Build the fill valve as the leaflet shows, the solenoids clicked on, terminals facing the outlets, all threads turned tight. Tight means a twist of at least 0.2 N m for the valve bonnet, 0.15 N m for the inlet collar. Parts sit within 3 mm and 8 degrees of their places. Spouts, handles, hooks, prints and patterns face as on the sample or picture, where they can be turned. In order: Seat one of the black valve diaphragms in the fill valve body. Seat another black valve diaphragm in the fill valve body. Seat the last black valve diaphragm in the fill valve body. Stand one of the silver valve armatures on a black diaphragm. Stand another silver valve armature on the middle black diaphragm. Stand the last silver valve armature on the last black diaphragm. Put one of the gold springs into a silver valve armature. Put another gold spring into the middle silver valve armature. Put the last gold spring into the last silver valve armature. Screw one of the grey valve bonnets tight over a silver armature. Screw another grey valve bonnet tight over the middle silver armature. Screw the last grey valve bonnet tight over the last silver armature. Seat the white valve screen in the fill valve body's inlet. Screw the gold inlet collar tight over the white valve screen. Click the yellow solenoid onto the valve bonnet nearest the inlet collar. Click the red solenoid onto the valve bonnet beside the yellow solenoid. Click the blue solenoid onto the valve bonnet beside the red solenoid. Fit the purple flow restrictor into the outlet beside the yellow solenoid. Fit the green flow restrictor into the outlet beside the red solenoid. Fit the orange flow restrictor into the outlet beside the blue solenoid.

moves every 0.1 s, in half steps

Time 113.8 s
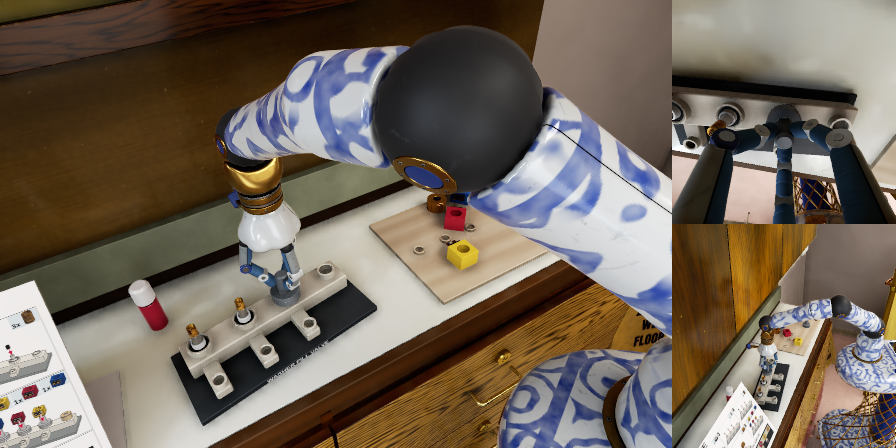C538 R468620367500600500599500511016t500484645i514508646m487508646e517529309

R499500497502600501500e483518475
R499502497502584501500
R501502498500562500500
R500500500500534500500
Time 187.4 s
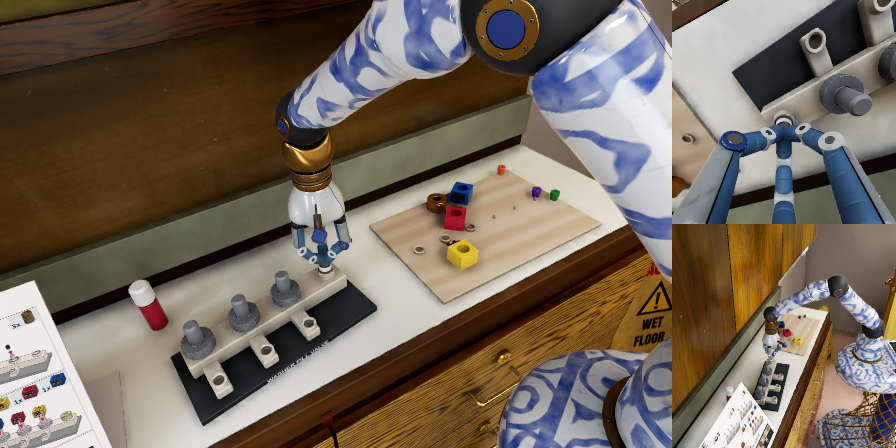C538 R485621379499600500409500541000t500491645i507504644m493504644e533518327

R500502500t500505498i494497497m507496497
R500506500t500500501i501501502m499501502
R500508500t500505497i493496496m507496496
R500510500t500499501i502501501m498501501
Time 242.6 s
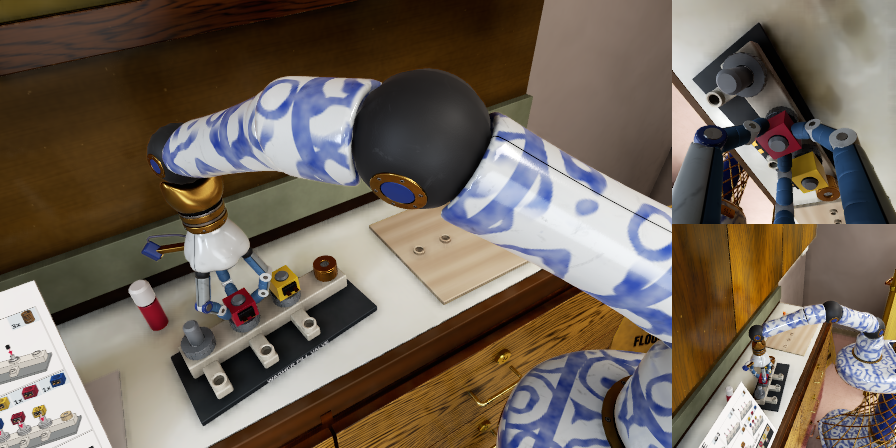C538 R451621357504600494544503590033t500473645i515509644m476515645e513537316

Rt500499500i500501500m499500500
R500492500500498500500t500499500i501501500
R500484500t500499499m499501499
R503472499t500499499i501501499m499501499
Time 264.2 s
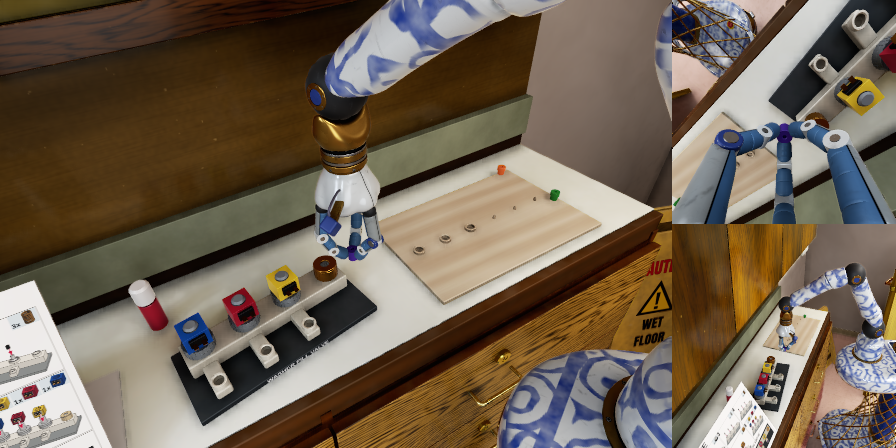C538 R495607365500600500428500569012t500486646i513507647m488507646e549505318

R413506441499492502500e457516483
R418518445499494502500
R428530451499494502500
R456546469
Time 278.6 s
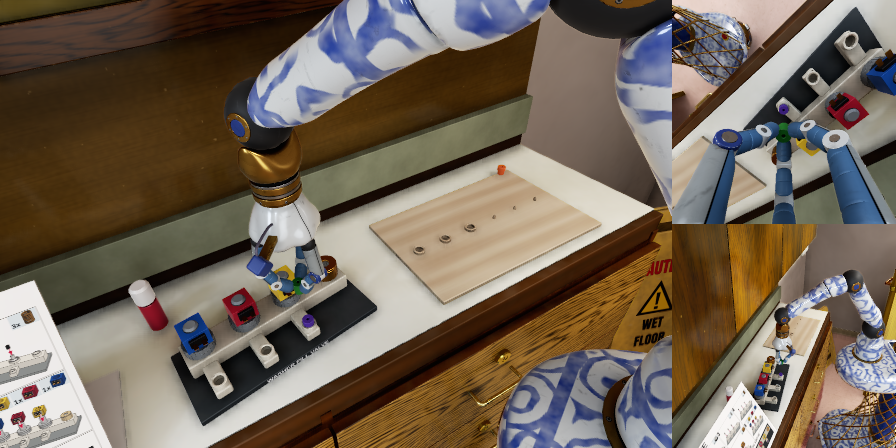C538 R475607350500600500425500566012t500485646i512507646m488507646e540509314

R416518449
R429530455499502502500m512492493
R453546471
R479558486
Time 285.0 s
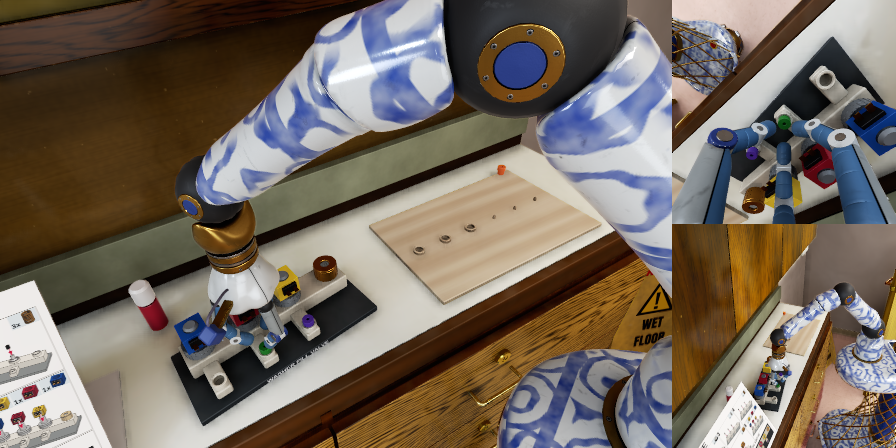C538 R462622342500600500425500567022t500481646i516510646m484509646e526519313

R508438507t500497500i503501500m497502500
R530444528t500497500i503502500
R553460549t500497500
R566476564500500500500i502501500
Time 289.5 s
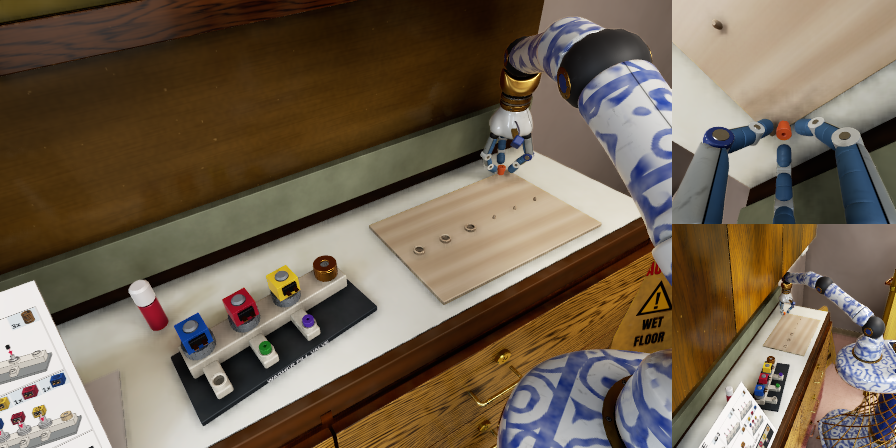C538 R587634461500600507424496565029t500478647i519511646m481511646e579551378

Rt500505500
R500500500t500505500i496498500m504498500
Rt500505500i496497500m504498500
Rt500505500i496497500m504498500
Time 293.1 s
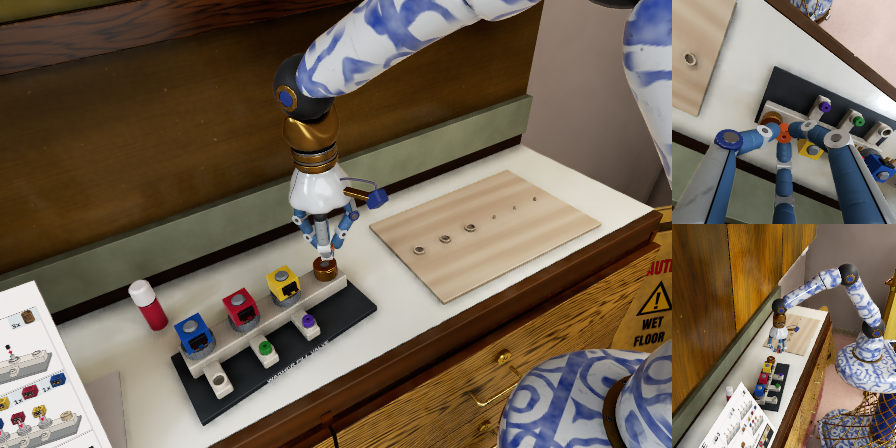C538 R486607367500600502414501449013t500486646i513507646m488507646e547509325

R420500427497476501500
R420498427498476499500
R420500427498478499500
R420502427499480502500
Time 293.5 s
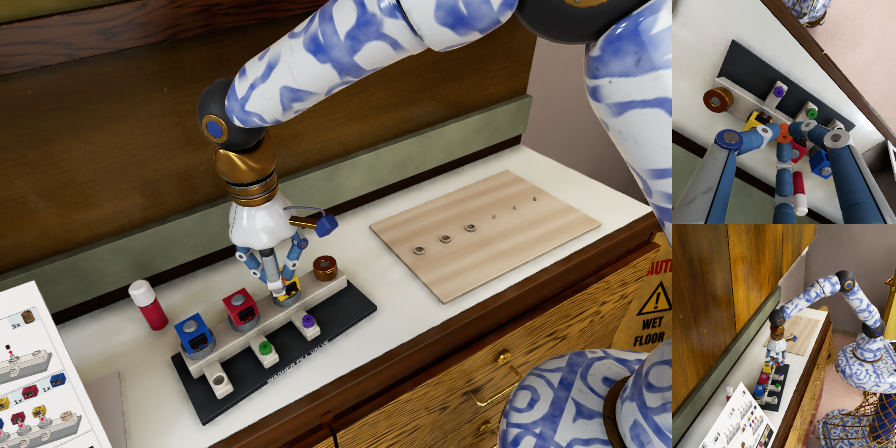C538 R468607351501600501424501435013t500486646i513507646m488507646e538513323

R421502429499482502500
R423506430499482502500
R430518435499484502500e450536478
R439532444499488502500
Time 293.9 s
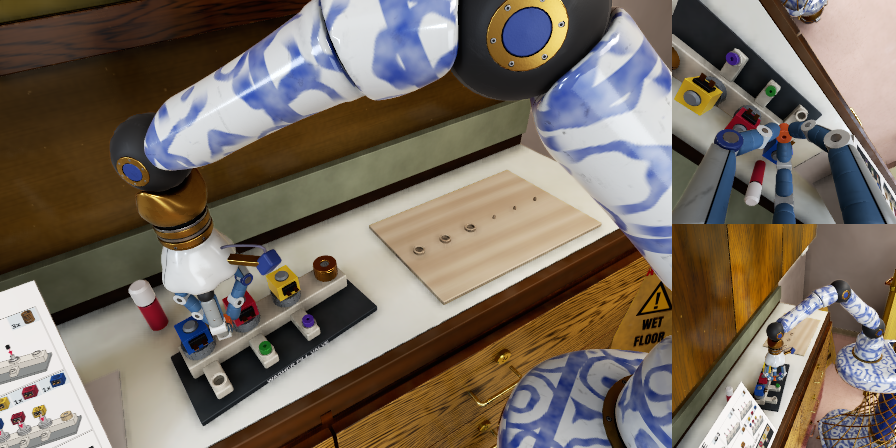C538 R452609336500600500434500425013t500486646i513507646m488507646e527520319

R462548465499492502500
R484560486
R497550497
R501534498
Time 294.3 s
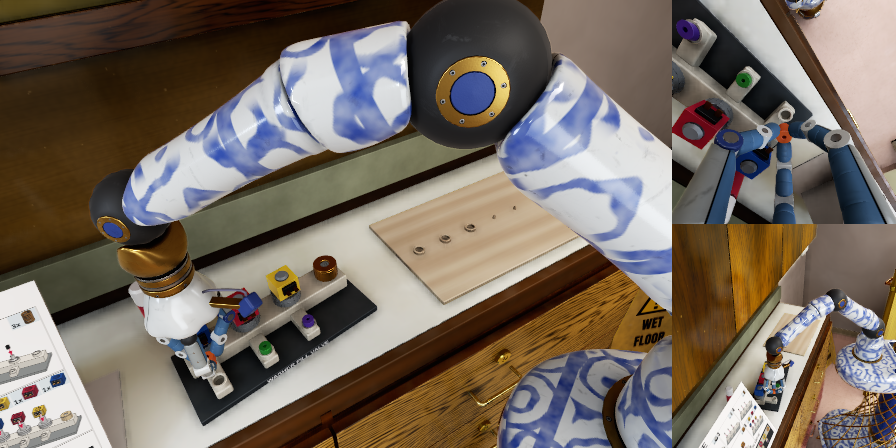C538 R446620331500600500436500423013t500486646i513507646m488507646e520527318

R500518500
hold
hold
hold
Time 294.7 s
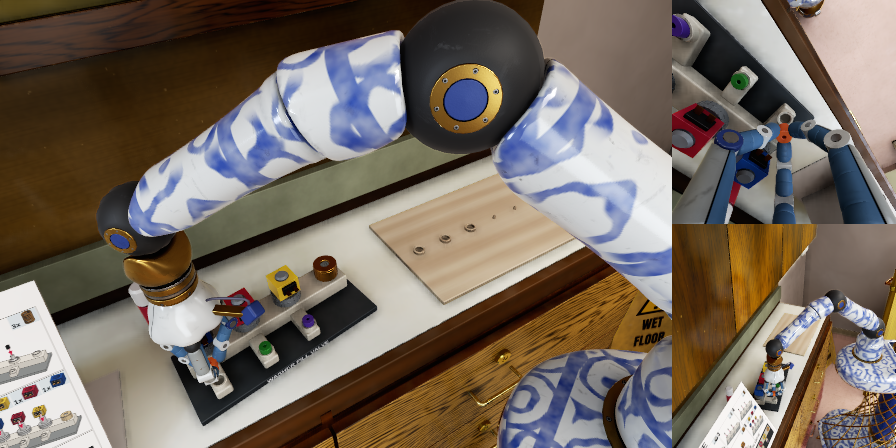C538 R446622331499600500436500423013t500486646i513507646m488507646e520527318

R503508499499500504500
R505516498499500508500
R505520498499500508500i488493494m510491494
R504520499500500506500
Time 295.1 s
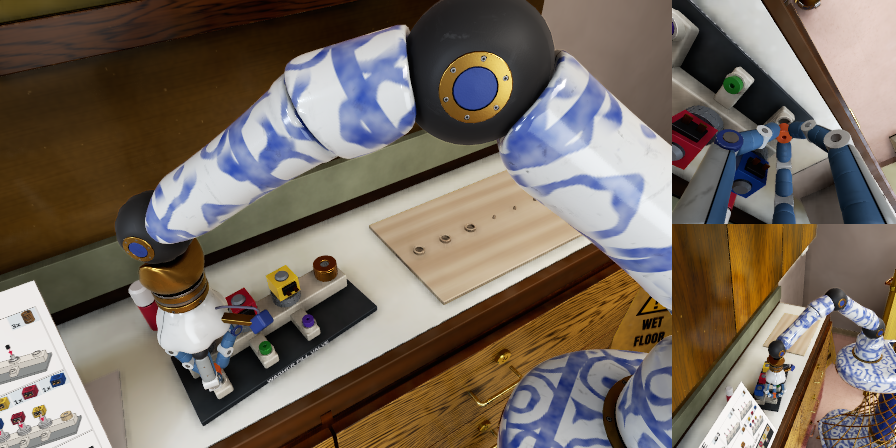C538 R447626330495600500437496423013t500486646i513507646m487507646e521526319

R502518501
R500514500499500502500
hold
Ri490492494m512493493
hold
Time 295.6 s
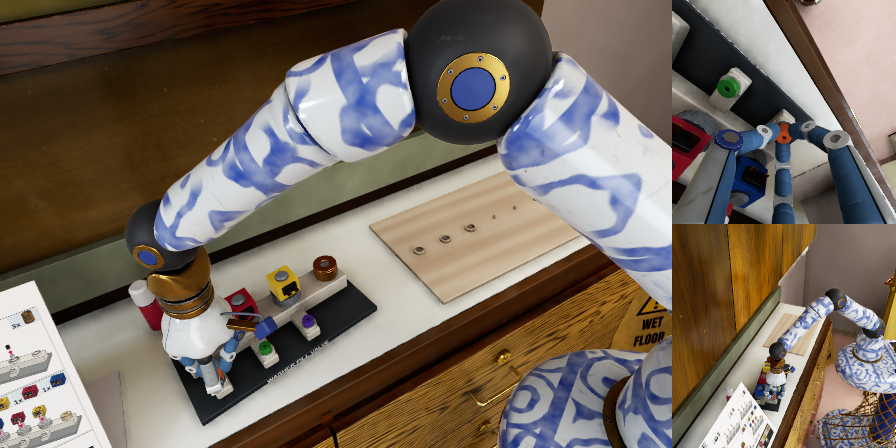C538 R447628330493600499437495423012t500486646i512507646m487506646e521526319

hold
R500506500t500518490i481486486m521488486
R500510500i480487486
Rt500506497i493496496m507496496
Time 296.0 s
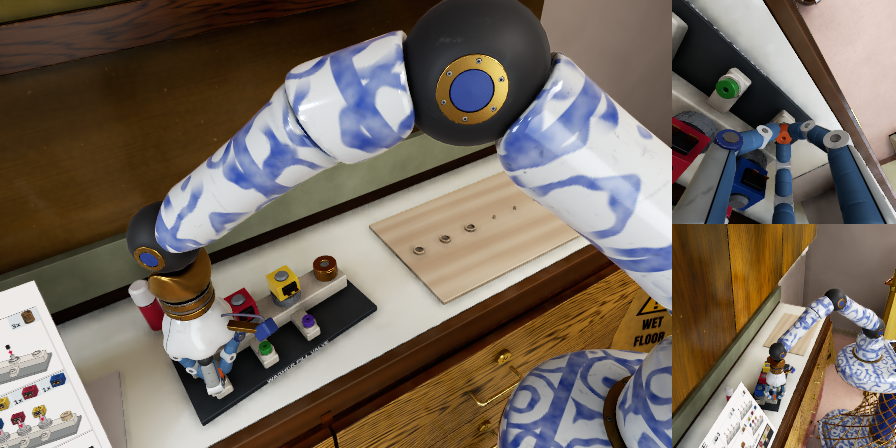C538 R447629330493600499437495423012t500486646i512507645m488506645e521527319

Rt500499500i501501500m499500500
R500506500500498500500t500498500i502501501m498501501
R500504500t500498500i502501501m498501501
R500492500499500496500t500498500i502501500m498501500
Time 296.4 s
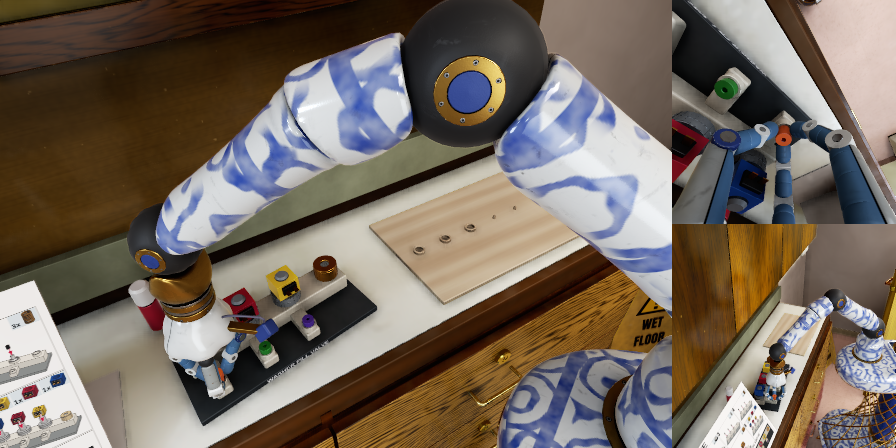C538 R447629330493600499437495422017t500484646i514508646m485508646e521527319

R500480500501502492500i502501500
R498476499501502492500
R498478499501500492500t500499500
R500488500t500499500m499501500
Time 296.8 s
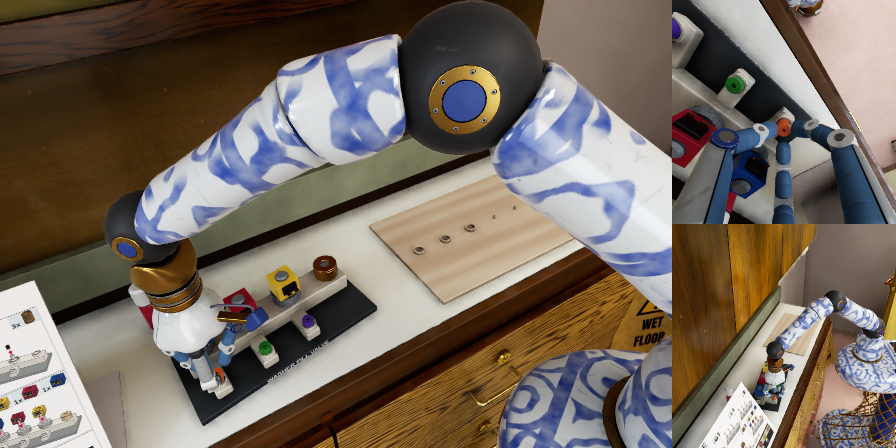C538 R447625330499600500436499423020t500482646i515509646m484508646e520528318

R500496500t500499500i501500500
Rt500499500
Rt500504500i497498500m503499500
hold
Rt500504500i496498500
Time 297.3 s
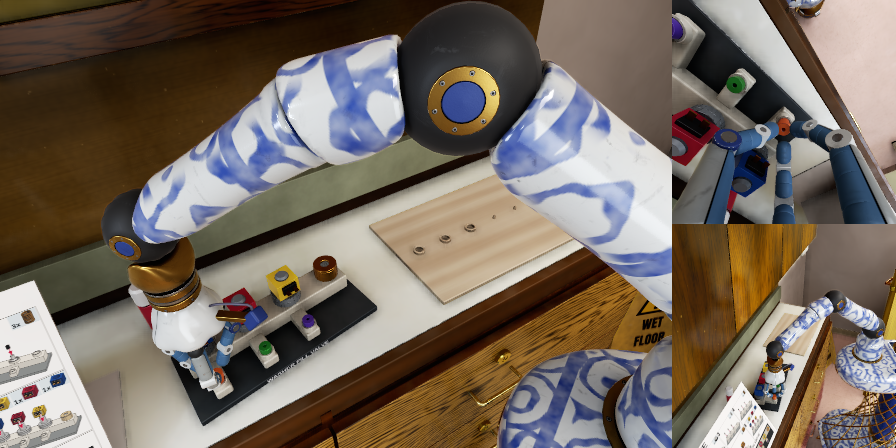C538 R447624330500600500437500423016t500485646i514508646m486508646e520528318

Rt500505500i496498500m503498500
Ri496498500m503498500
Rt500504500i496498500m503498500
Rt500505500i496498500m504498500
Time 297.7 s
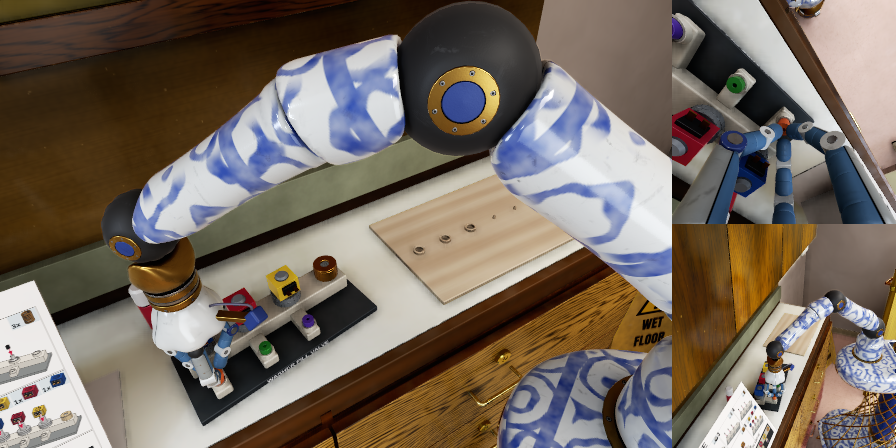C538 R447624330500600500437500423008t500489646i510506646m488506646e520528318

Ri496498500
Rt500505500i496497500m504498500
Rt500504500i496497500m504498500
R500502500i496497500
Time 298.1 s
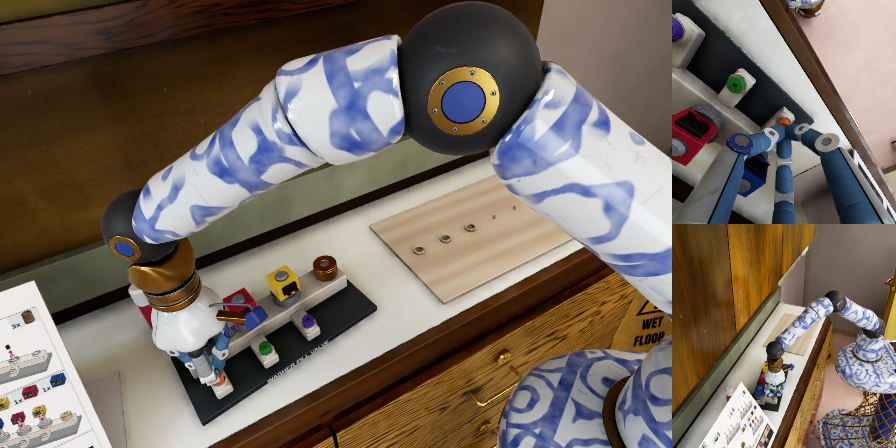C538 R447624330500600500437500423000t500493648i507505648m492505647e520528318

R500508500m504497500
R500512500t500504498i495497497m503498498
R502514501t500506497i493495496m506497497
R500520500t500517490i480488485m519489486
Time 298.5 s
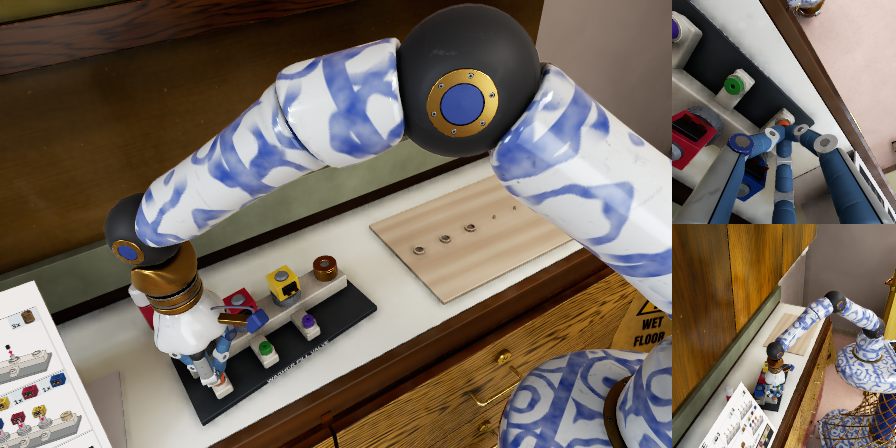C538 R447626330499600500437500423000t500494647i506504647m493504647e519528318

R500522500t500527481i468481471m531482473
R499522502t500533475i463477461m536479463
R499522502t500531476
R499524502
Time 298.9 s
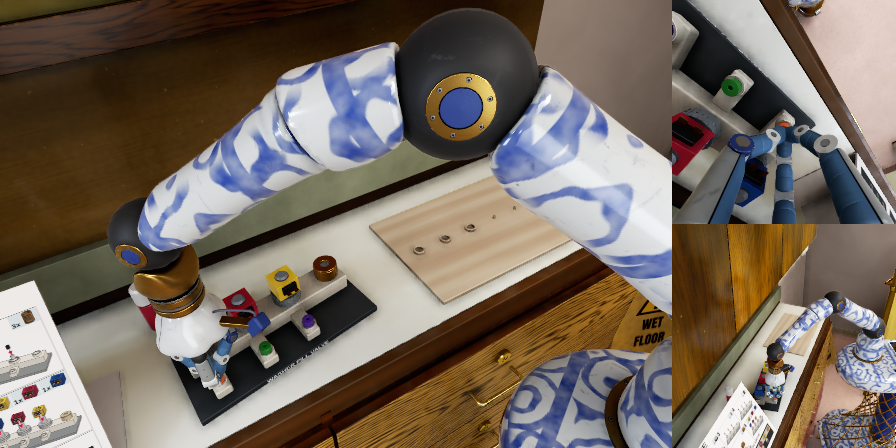C538 R447627330499600500437499423000t500496646i504504646m494504646e519529319

hold
Ri464477463
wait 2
R499518502t500527480i467479468m532481469
R499512502t500511491i483488485m517490486
R499508502t500492499i504500498m497501498
R499504502t500486501i512505501m490506501
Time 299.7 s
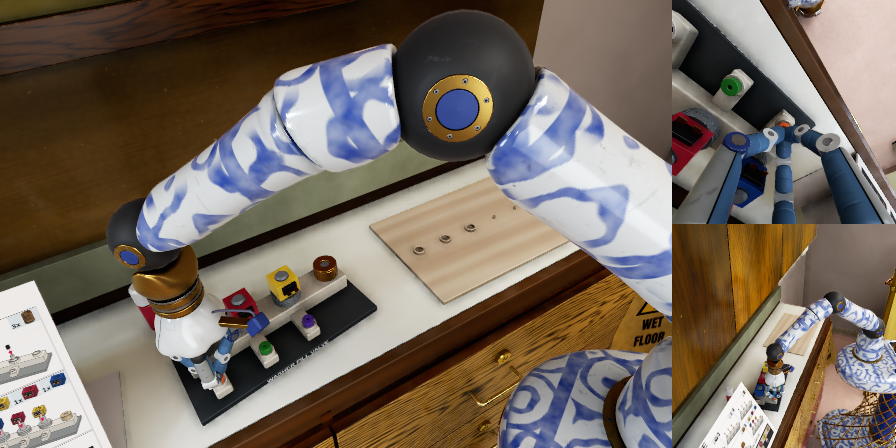C538 R447627330500600500437500423000t500494645i505504645m493503645e519529319

R500494500
R500484500t500491502i510505502m492505502
R500478500
R500474500
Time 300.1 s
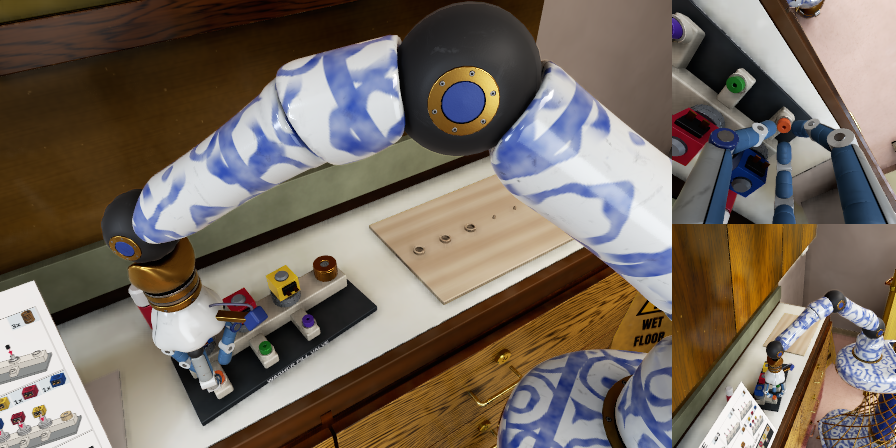C538 R447624330500600500437500423022t500481647i516509646m484509646e520528318

R500458500
R502440501
R504436499
R506442496t500497500i502501500m498501500
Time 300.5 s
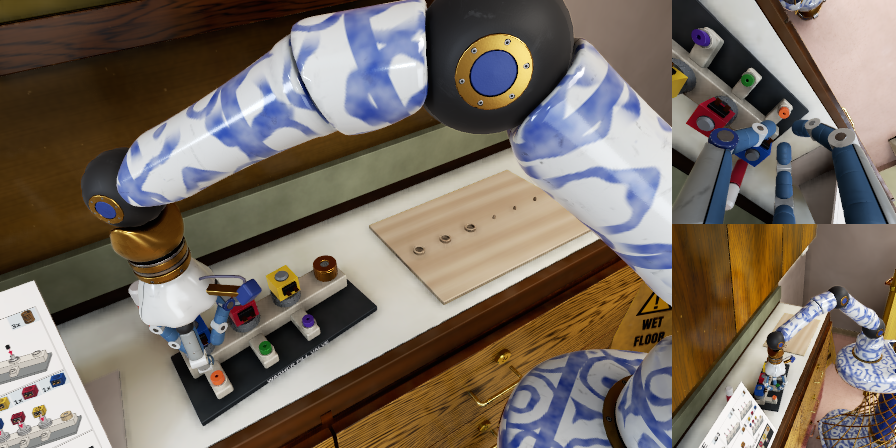C538 R447611330499600500437500423022t500481647i517509647m484509647e523524318

R515454488t500492500i507504500m493504500
R525464483t500487500i511507500m488507500
R538478477i510506500
R544490473
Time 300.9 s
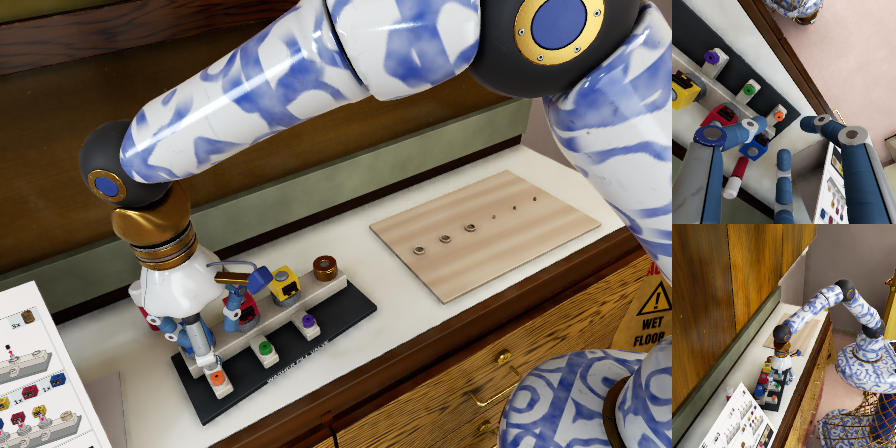C538 R454605326499600500437500423046t500468647i527515647m473515647e529517315

R536496477
R524498485
R511500493
hold
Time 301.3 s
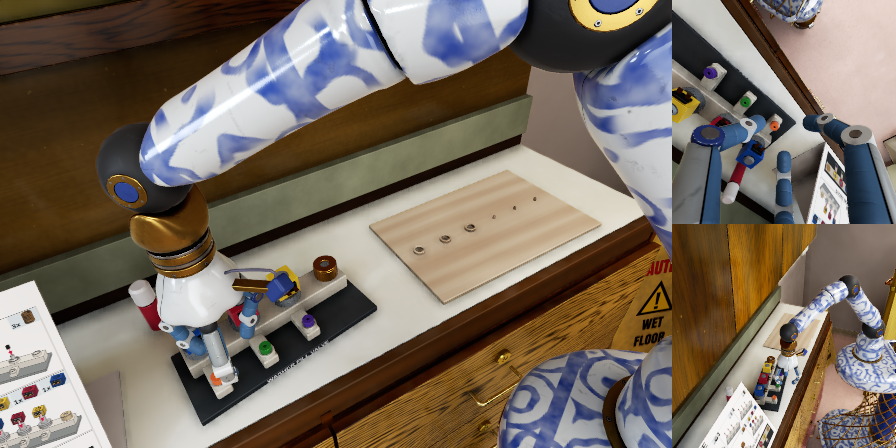C538 R458605323499600500437500423050t500467647i529516647m472516647e534513313

hold
hold
hold
hold
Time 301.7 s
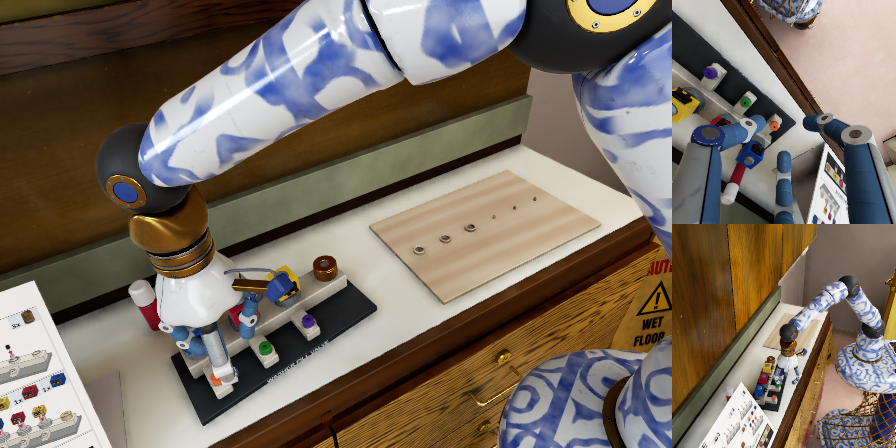C538 R458605323500600500437500423050t500467647i529516647m471516647e533513313

hold
hold
hold
hold
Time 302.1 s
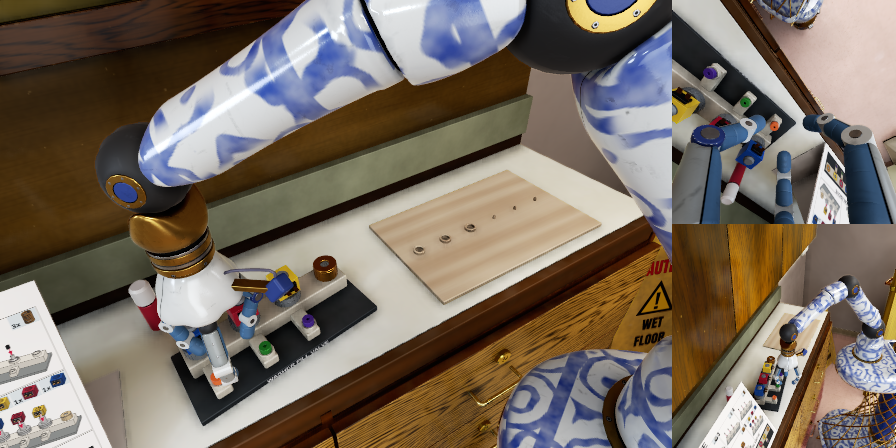C538 R458605323500600500437500423050t500467647i529516647m471516647e533513313

done
